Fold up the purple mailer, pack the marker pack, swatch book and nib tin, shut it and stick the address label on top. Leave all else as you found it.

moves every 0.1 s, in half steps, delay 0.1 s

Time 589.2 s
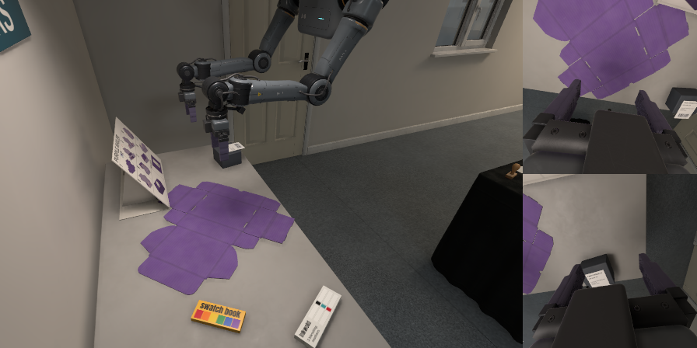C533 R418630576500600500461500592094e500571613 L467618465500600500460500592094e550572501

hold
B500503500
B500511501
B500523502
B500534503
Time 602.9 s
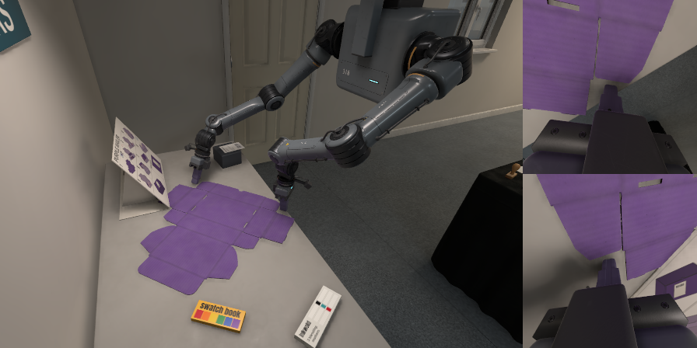C533 R426688518471593475467466412000e514600564 L527689475500600500541500591000e560585418

hold
hold
R500504500e488490507
Re479480511
Re479478511
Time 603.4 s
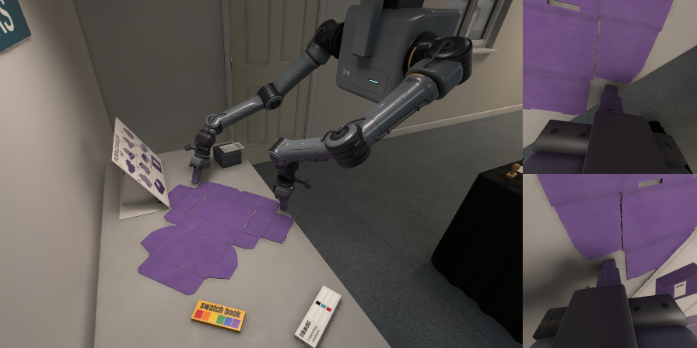C533 R426688518471593475467466412000e513599564 L527689475500600500541500591000e560585418

Re480480509
R499504498e481480508
Re480480506
Re482478505
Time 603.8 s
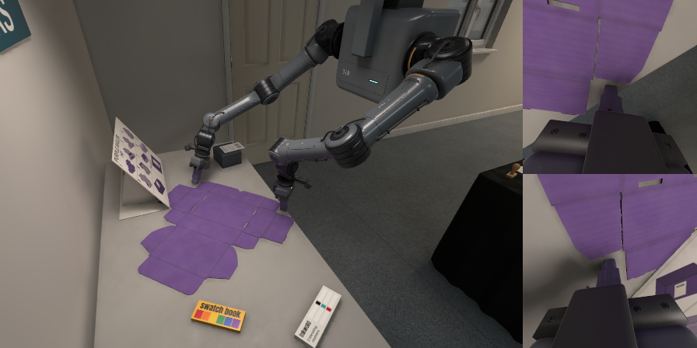C533 R426688518471593475467466412000e509594567 L527689475500600500541500591000e560585418

Re483478502
Re485480501
Re485480501
Re485480501
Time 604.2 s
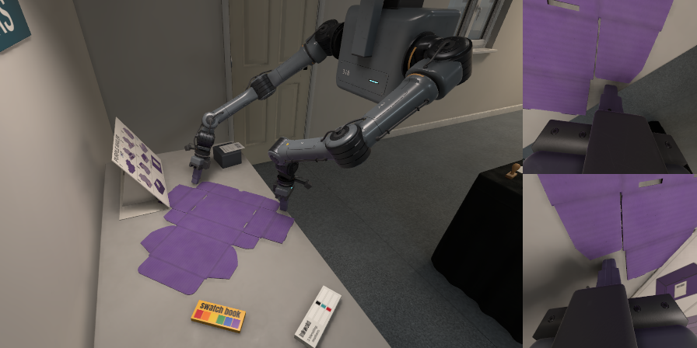C533 R426688518472593475467466412000e505589568 L527689475500600500541500591000e560585418

Re486482499
R499504498
hold
hold
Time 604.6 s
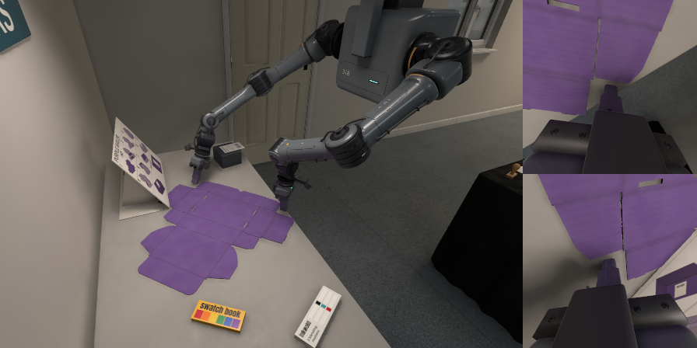C533 R426688518472593475467467412000e502586569 L527689475500600500541500591000e560585418

R508504494 L491502505
R517502489 L484500508
R519502490 L482500509500500500500
R515502494 L492500502
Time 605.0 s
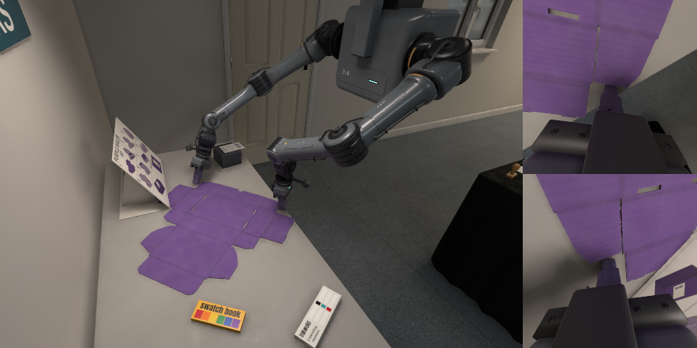C533 R428688517471593476467466412000e503586570 L525689476500600500541500591000e559585419

R517500498499502498500 L497496495500502500500
R525498500501504497500 L501494486501506502500
R538498500503508496500 L511496474501510502500
R553502501503514494500 L517498459501514502500
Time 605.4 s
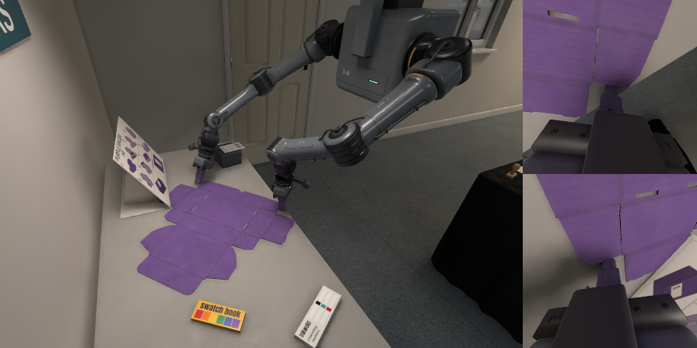C533 R431687518470593477465467413000e504587574 L526688473501600500544500590000e559585418

R567504503502520492500 L524498447501518502500e515482447
R579504504503524489500 L525498439501522502500e518478441
R582504506505524488500 L523498436501524502500e521478441
R584504505503524489500 L518498436503524501500e522478443
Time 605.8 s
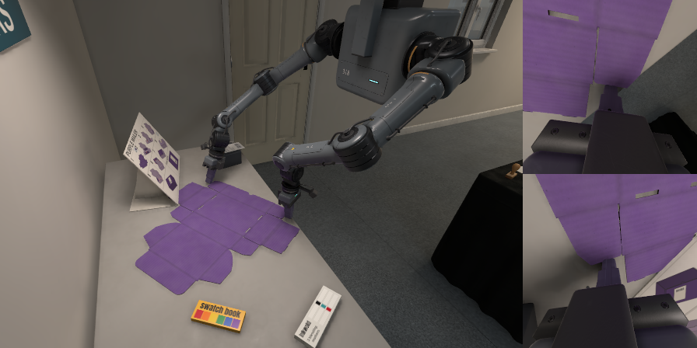C533 R445687519471595485449472419000e508588582 L532688461501600499557500582000e562581408

R586504504502526487500 L517498439503526501500e522478448
R587504502504526486500 L516498440501526502500e522478452
R585504498502524487500 L512498442501524502500e522478457
R586504495502524487500 L511498444503522501500e521476459
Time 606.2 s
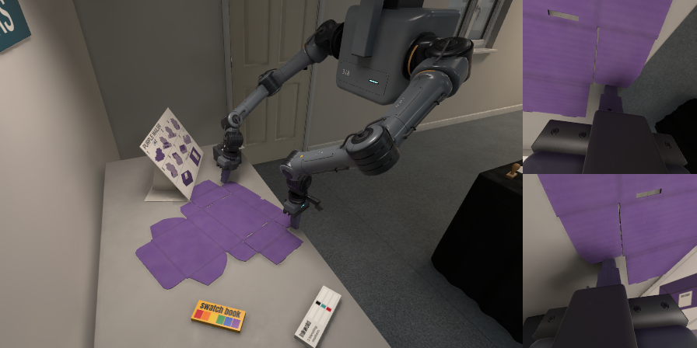C533 R462687521476597493432478430000e513591587 L536688446501600499571500570000e567577396

R585504494501524486500 L513498448503522501500
R585502489501522486500 L514498450501522502500
R597506483501520484500 L518498445501520502500
R600508479500518482500 L534504444499520498500
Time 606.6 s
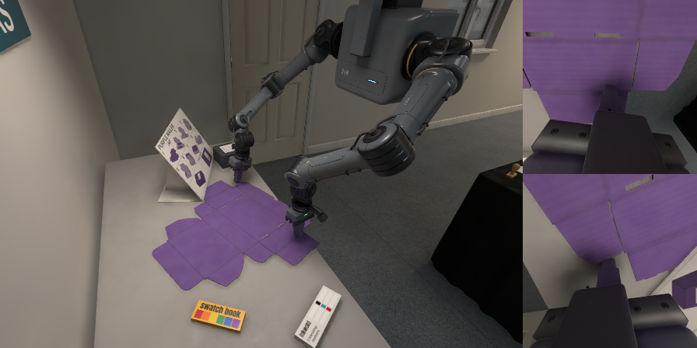C533 R478687520483599498420485442000e517595588 L538688435500600500582500557000e572572388

R593506483501516484500 L530502450500516500500
R577502484501516486500 L531502456500514500500
R569504481501512486500 L535502459499510498500
R559502483501508488500 L536502465499508498500e523486479
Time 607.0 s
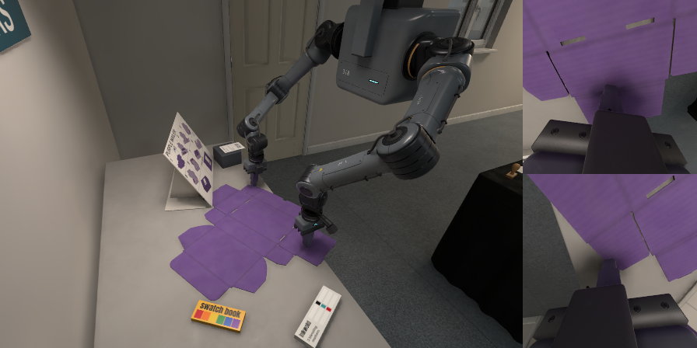C533 R497688516494600500412495453000e522600586 L545688425500600500588500547000e579569381

R545502487500504491500 L531500477
R530502493499502494500 L524502485500502500500
R512504505 L515502485
R497502515 L515502481
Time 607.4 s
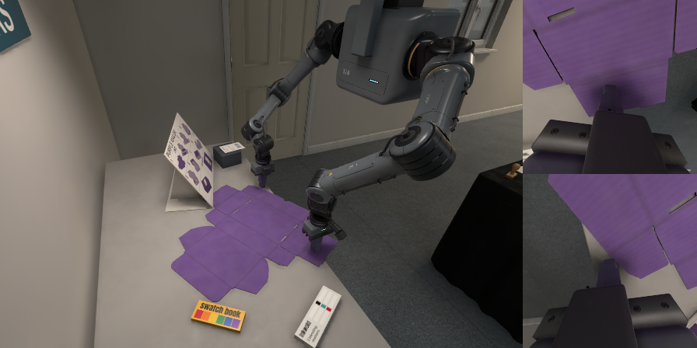C533 R505688513500600499410499456000e524602584 L551688420500600500590500544000e583566377

R495488516502504499500e489490510 L509486486499496498500
R497470506502512499500e480484504 L504472498499488498500
R497474499500530500500e476482501 L497474499500470500500
R499488498500546500500e476480501 L498488501500454500500
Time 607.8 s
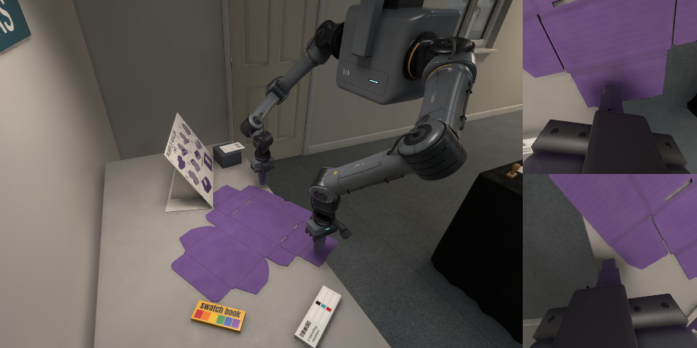C533 R505685516500600500408500460000e522600585 L552685418500600500588500548000e586564374

R503496501500554500500e477480499 L502496504500446500500
R500496500500556500500e479482500 L501496502500444500500
R500498500500556500500e486488499 L500498500500444500500
R502498499500556500500 L500498500500444500500
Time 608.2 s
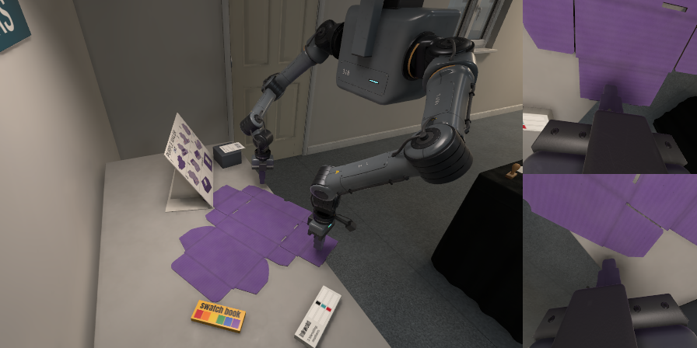C533 R505683515500600500400500498000e518596586 L552683418500600500563500578000e589566373

R503496501500556500500e493492499 L501498502500444500500
R502496499499556498500 L501498502500444500500
R497496499500558500500e497500499 L498496501500444500500
R502498499500556500500e492494498 L501496502500444500500e504506500
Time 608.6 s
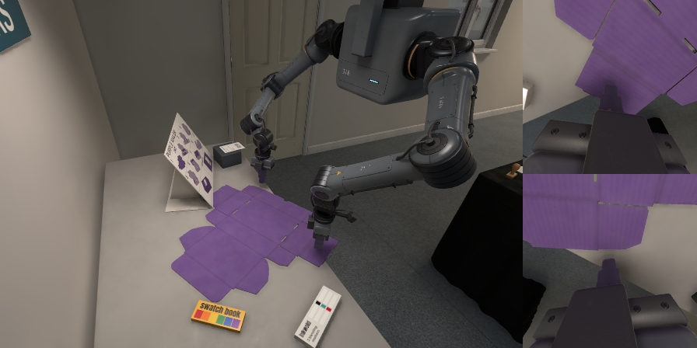C533 R505683515500600500411500545000e516595586 L552683418500600500519500598000e592568373

R502496499500556500500 L501496502500444500500
R500496500500554500500e495494498 L498498501500446500500
R502498499500548500500e488490499 L502498499499450498500
R500498500500542500500 L500498500498458501500
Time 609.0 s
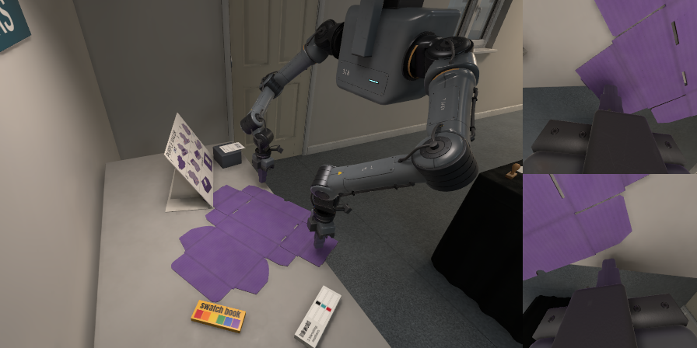C533 R505682515500600500437500578000e515594586 L553682418500600500477500597000e594570373

R500498500500532500500 L501498502500470500500
R503498501499522498500 L501498502500480500500
R502498499499512498500 L498498501500488500500
L498500501
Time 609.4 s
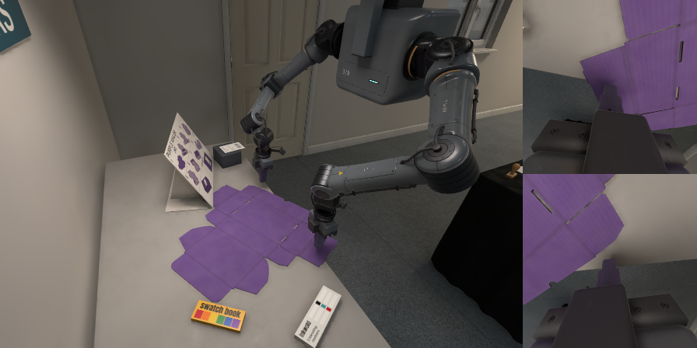C533 R506682515500600500455500589000e515594586 L553681418500600500458500591000e596571373

hold
hold
hold
L500498500
Re496504500 Le501502497
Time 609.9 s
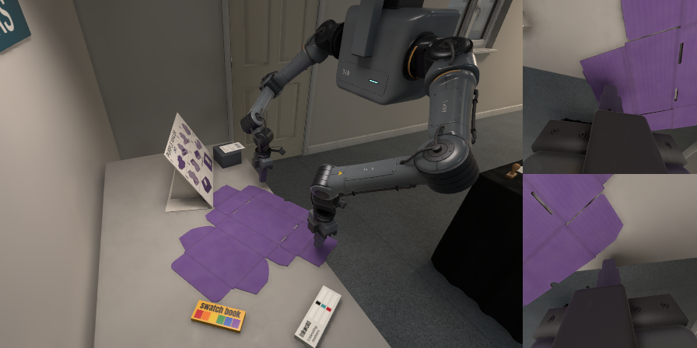C533 R505681515500600500456500590000e515594586 L552681419500600500456500590000e596572373

Re494510501 Le500506496
Re494514501 Le502510495
Re494516501 Le502512495
R500498500e493520499 Le502514492
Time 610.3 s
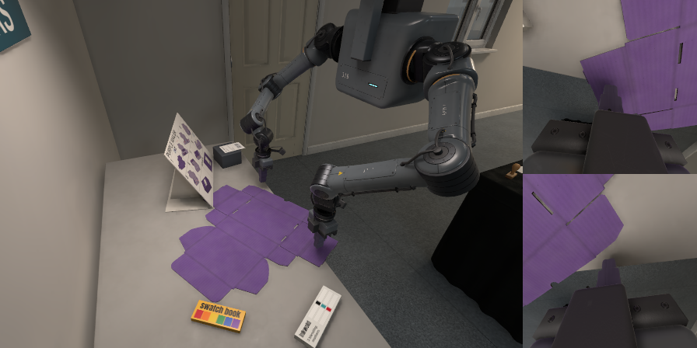C533 R505681515500600500456500590000e514596586 L552681419500600500456500590000e596573372

Re491524500 Le502516492
Re482518500 L500498500e502518492
Re470504498 Le502520492
Re462494497 Le502520492
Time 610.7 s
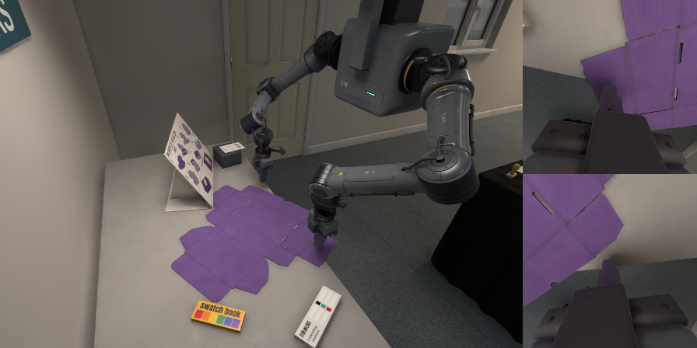C533 R506681515500600500456500590000e512600586 L553681419500600500456500590000e597576370

Re462492497 Le501520493
Re467494497 Le501522493
Re469494496 Le501522493
Re472496494 Le501522493
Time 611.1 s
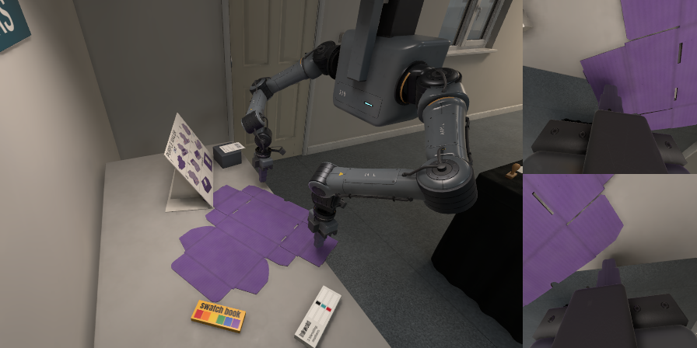C533 R505681515500600500456500590000e504599586 L552681419500600500456500590000e597581369

R500500500e475500495 Le502522495
Re478500496 Le500522496
Re482500496 L500502500e500518496
Re486500496 Le498514496
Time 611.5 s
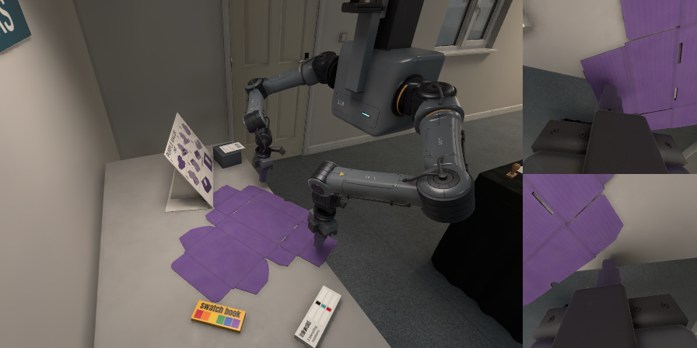C533 R505681515500600500456500590000e498598585 L553681419500600500456500590000e598586367

R500502500e489500497 Le499512498
Re492500498 Le499512498
hold
hold
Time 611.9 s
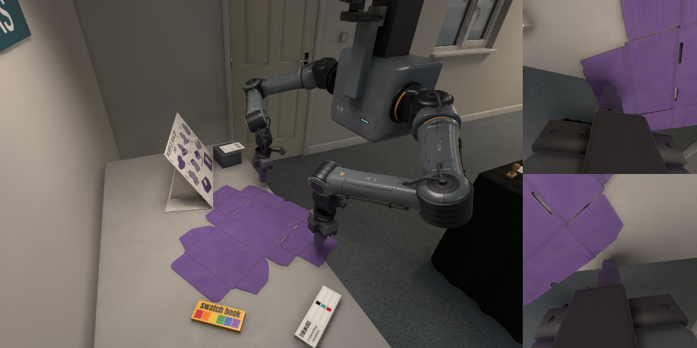C533 R506681515500600500456500590000e496598585 L553681419500600500456500590000e598589366

hold
hold
L500502500
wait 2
R482500491500504504540e491488491 L489500522503502501500e480498506
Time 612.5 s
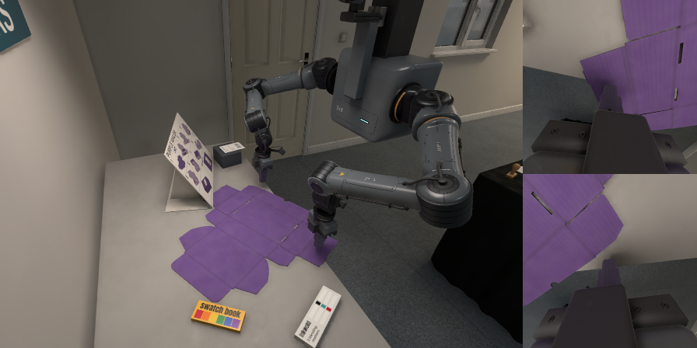C533 R505681515500600500456500590000e495598585 L552681419501600500456500590000e598589367

R460500480499508507540e483476482 L476500544506504503500e461494512
R439498471497512511540e480468475 L463500563509506504500e450500522
R429498465495516512540e479462468 L456500575511506503500e445510529
R420498461496518514540e480468463 L451502587512506505500e441516534
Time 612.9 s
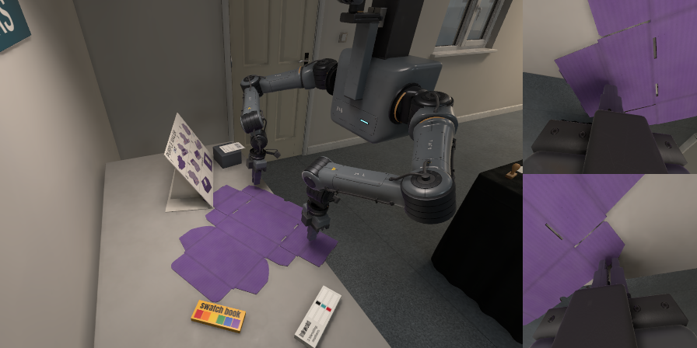C533 R496681510494600499463499593016e493594581 L547681429498600505459494591000e590589369

R413498455497518515540e486484460 L449500592514508506500e441518538
R412498454495520516540e490496460 L448498593514508506500
R413498455495520516540e492498459 L448500593514508506500
R415500459497518515527 L448500595514508506500e453530548
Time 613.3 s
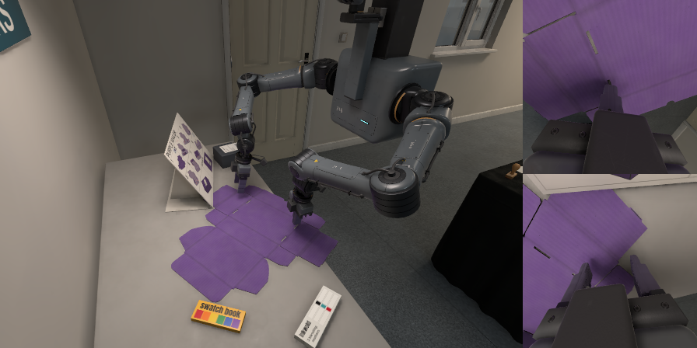C533 R477681500483598497477499597073e489589572 L535681450495599516465484592000e577592378

R420504463496516514500 L450500594514508504500
R432514475496510509500 L448500595514508504500
R450524486498504505500e503522480 L448500595514508506500
R465524494499502503500 L448498595514508506500
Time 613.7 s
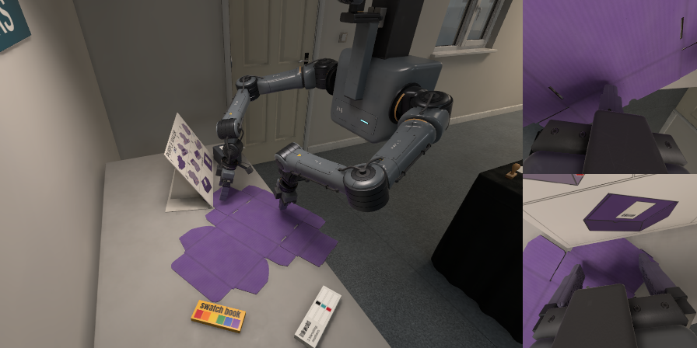C533 R460683494475597497487499599093e488590564 L524681471493596526471473592000e566598389

R478520496 L451500591514506506500
R488510499 L453502586513506507500
L459508576512506505500e470510554
L473524552508504502500
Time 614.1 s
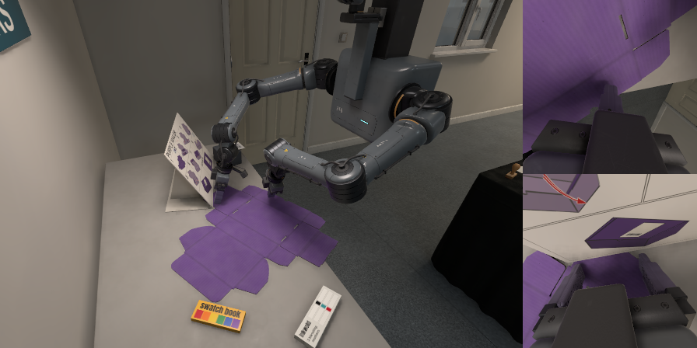C533 R456686493474597497488500599093e489593562 L514681489491593535477464590000e558603402

L486536525504502503500
L497538506
L500532500
R490500498 L500522500
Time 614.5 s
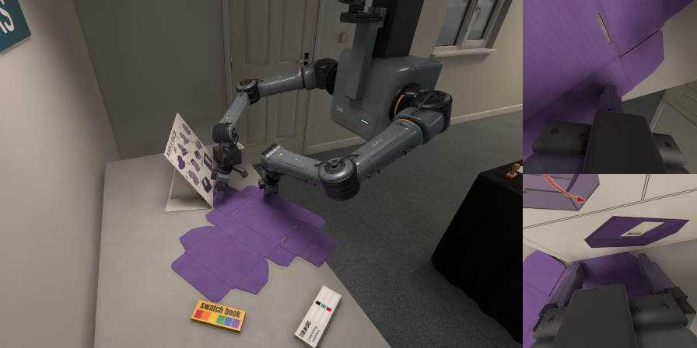C533 R456686493474596497488500599093e489593562 L510688496491592539480460589000e555606409

R482500500
R477500499
R471500497
R462500497
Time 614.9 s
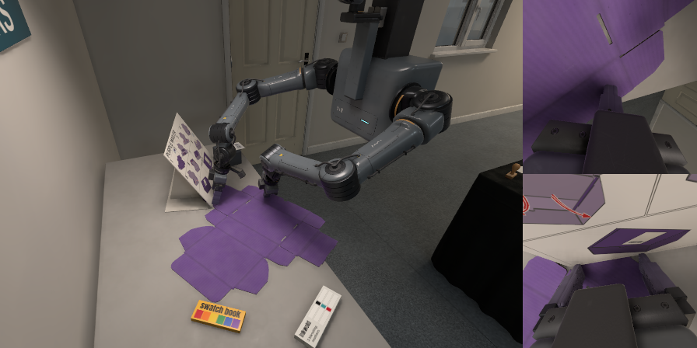C533 R454686492475597497487500599093e489593561 L510688496490591539479459589000e556606409

R453500497
R451500497
R450506499
R448508500
